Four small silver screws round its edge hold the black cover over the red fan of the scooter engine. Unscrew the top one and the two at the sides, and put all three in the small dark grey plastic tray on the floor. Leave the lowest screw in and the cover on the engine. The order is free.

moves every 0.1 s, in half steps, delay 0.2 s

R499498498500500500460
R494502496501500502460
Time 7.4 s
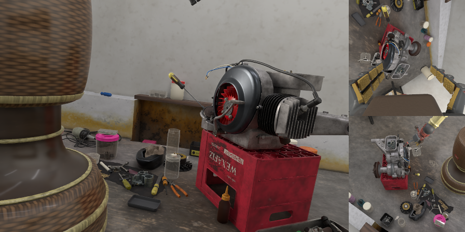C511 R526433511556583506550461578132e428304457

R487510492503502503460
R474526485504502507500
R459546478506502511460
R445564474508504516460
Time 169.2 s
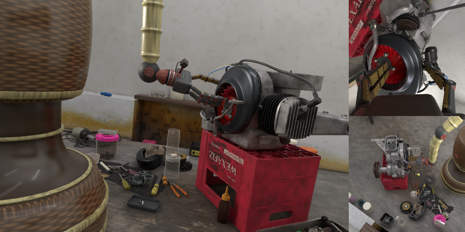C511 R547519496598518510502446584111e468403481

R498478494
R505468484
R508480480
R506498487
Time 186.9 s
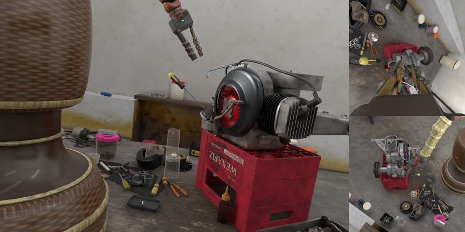C511 R525482539554584499579449532024e452334497

R472502440509494501500
R462506424511492503500
R459506414512492504500
R455508409512492504500
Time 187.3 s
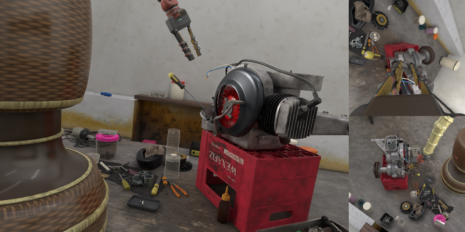C511 R520483529554584506579447532036e450331487

R455506409512492504500
R454508410512492504500
R454510412512492504500
R457522419510494505500
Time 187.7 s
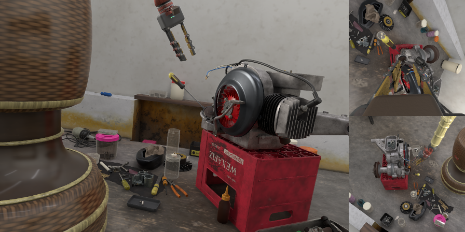C511 R512485513551584515578447532038e444330473

R461536433509498508500
R465558451506502511500
R472576467502506514500
R479592480499510517500
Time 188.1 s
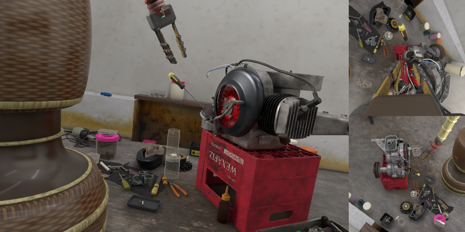C511 R502491495546585525580448530038e434338454

R481600487499512517500
R480604490497514516500
R480604492497514516500
R481604494497514518500
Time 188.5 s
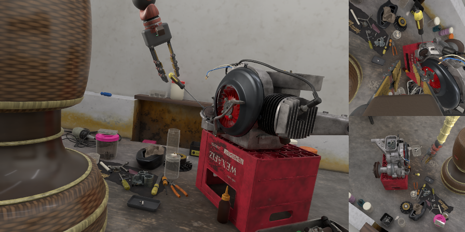C511 R497512491537590522588458524038e445352460

R484604497499514517500
R490602501499512515500
R494602506496512514500
R498602513494512513500
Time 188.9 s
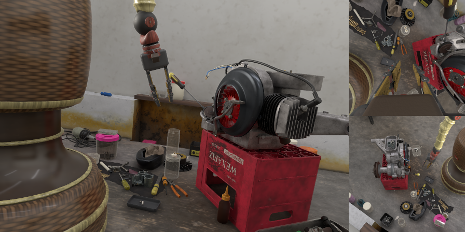C511 R494536490528595516594470515038e454371466

R499602517494512513500
R502602518496512514500
R502602518496512514500
R502602518496512512500e670582627
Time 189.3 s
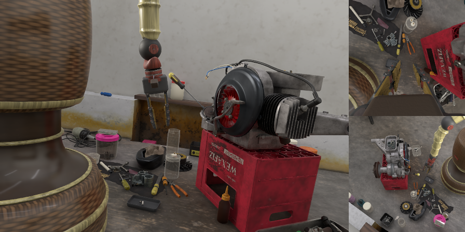C511 R493559493519598510598481507038e462391474

R502602520494510513500e688584642
R499628523494514515500
R480662517492516521500
R486664521494518519500
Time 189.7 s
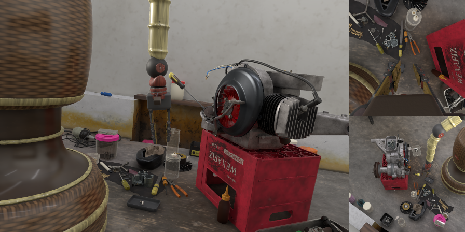C511 R497574497513599506599487502038e480403487

R480674517492518520500
R483658512495514516500
R486628509497510511500
R491590505500506506500
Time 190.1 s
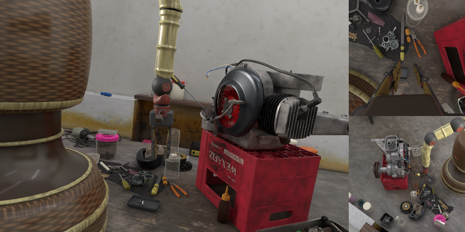C511 R496594500504600502600496495038e486424494

R501552504500502500500
R508536506
R499538498
R501526502
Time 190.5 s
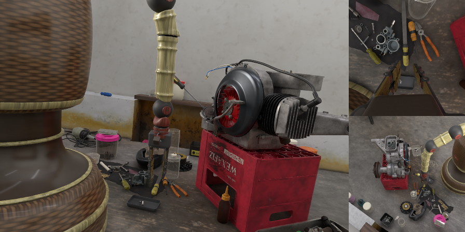C511 R495613501500600500600500491038e483441492

R503512501
hold
hold
hold
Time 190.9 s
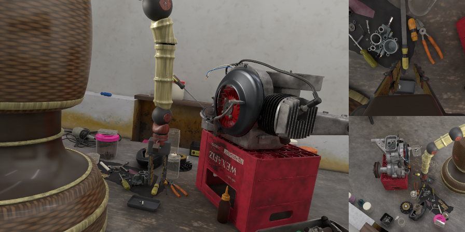C511 R495618501500600500600500491038e481445491

hold
R500498500
hold
hold
hold
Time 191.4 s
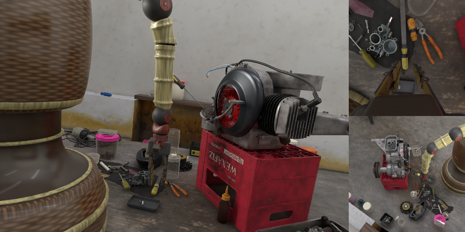C511 R495618501500600500600500491038e481445491

hold
hold
R499496503
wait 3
R496510501500502500500
R492522501500504500500
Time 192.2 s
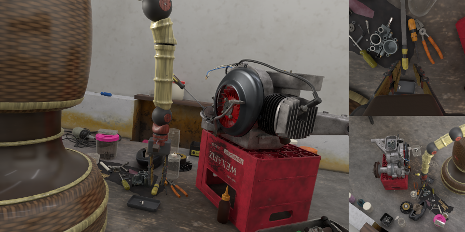C511 R495618501500600500600500491038e481445491

R491530499
R498528501
R500524500
R500520500
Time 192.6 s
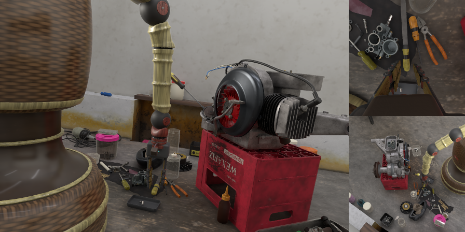C511 R493624501500600500599500490038e478452490

hold
hold
R500496500
hold
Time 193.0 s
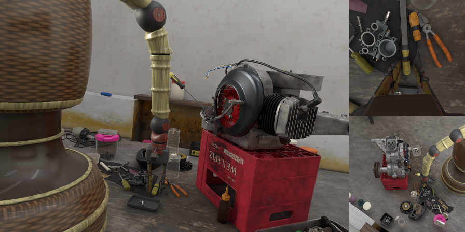C511 R493628501500600500599500490038e477455489

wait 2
R500500500
R500504500
R500508500
R500508500
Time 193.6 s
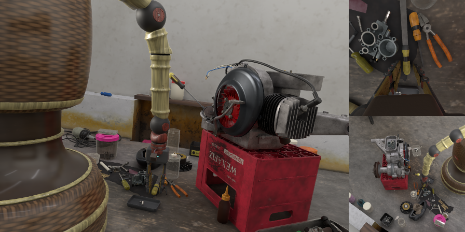C511 R493628501500600500599500490038e476456489

R500508500
R500498500
hold
hold
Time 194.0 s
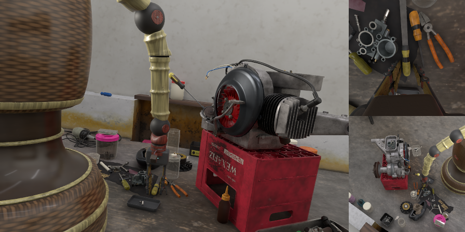C511 R493629501500600500599500490038e476457488

hold
hold
hold
R499496498500500500462
hold
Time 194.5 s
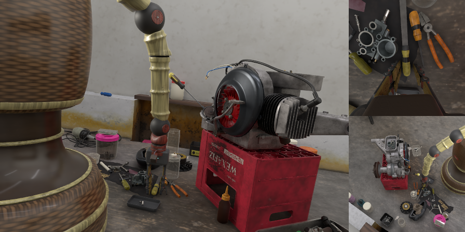C511 R493629501500600500599500490038e476458488

R500496500
hold
hold
hold
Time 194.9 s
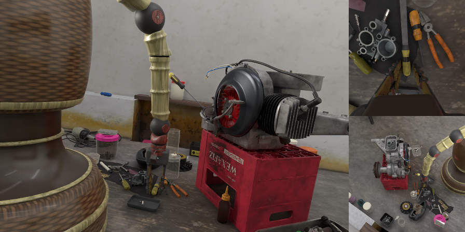C511 R493629501500600500599500490027e476457488

hold
hold
R500494500
R500492500
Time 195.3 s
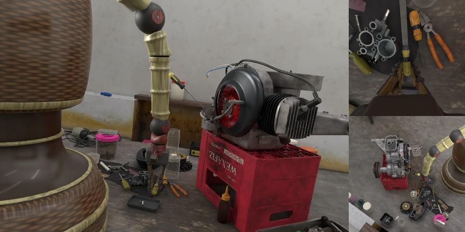C511 R493629501500600500599500490021e476457488

R500490500
R500488500
R500486500
R500484500
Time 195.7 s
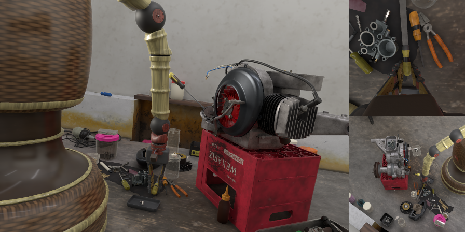C511 R493628501500600500599500490021e476456489

R500486500
hold
hold
hold
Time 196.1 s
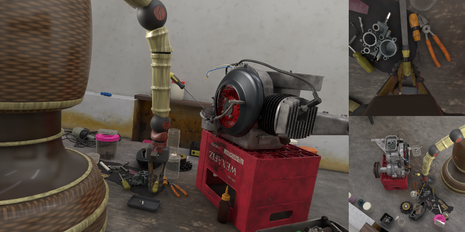C511 R494626501500600500599500490021e477454489

R499488496
R497478491
R499464485
R499452477
R498448467500502500500
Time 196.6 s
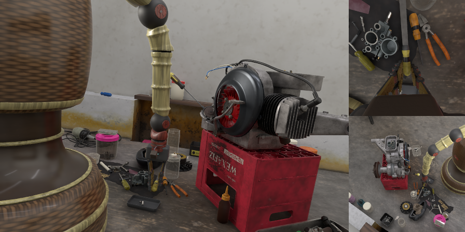C511 R493623500500600500599500490021e480449490

R496452457500504500500
R498460448500506500500
R498468444500508500500
R500474441498510501500
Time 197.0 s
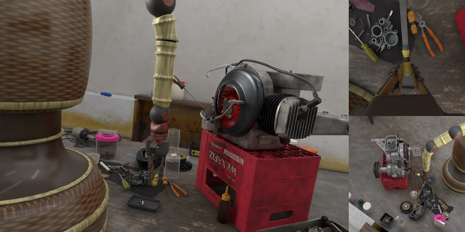C511 R493613492501600501599499488021e486439487

R501474445498514501500
R501478458500520500500
R499486471500526500500
R501492485500532500500
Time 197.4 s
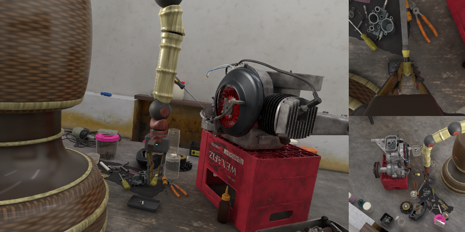C511 R493608480500600500598500478021e492434479

R500494494500536500500
R501494496500536500500
R501494496500536500500
R503494495500536500500
